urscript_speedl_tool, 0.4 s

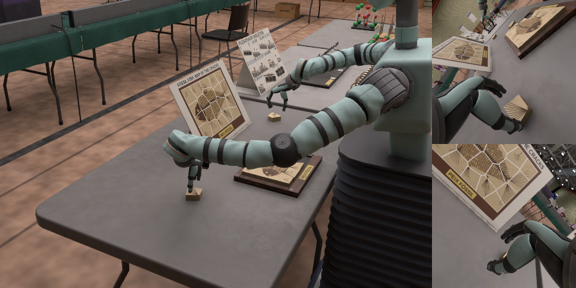R 270 670 1747, 0 100 0, -84 0 54, 50, tips 13 8 105, 18 71 106, 4 71 106. L -55 720 1202, 0 100 0, -23 0 -97, 61, tips 13 -3 105, 18 -76 105, 4 -76 105. Base. Camera 771, 1 44 90, 100 -2 0

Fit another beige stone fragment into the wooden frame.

speedl(in_tool([0.000, 0.000, 0.000, 0.00, 0.00, 0.00]), a=5) # right
rq_move(97) # right
set_thumb([0.000, 0.000, 0.000]) # right
set_index([0.000, 0.000, 0.000]) # right
set_middle([0.000, 0.000, 0.000]) # right
speedl(in_tool([0.000, 0.001, 0.042, 0.00, 0.00, 0.00]), a=5) # left
rq_move(62) # left
set_thumb([0.000, 0.000, 0.000]) # left
set_index([0.000, 0.000, 0.000]) # left
set_middle([0.000, 0.000, 0.000]) # left
set_base([0.000, 0.000, 0.000])
